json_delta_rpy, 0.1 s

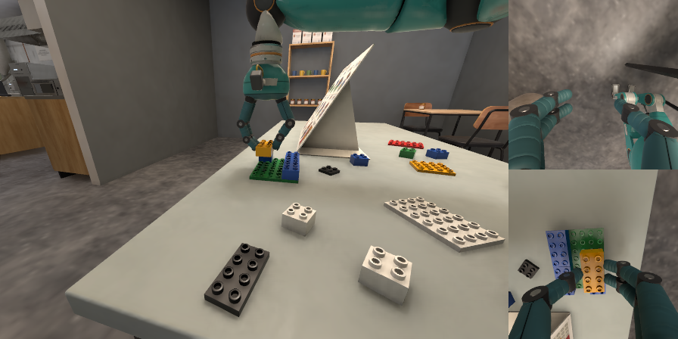R 531 -230 63, -1 -1 -100, 60 80 -1, 27, tips 0 -23 145, 12 21 146, -12 22 146. L 331 391 195, 0 0 -100, 0 -100 0, 60, tips 0 39 145, 12 -38 147, -12 -38 147. Base. Camera 171 -39 151, 85 -39 -35, -42 -91 0

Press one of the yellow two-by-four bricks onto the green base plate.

{"right": {"position": {"x": 0.0, "y": 1.4, "z": -1.2}, "grip": 0.10}}
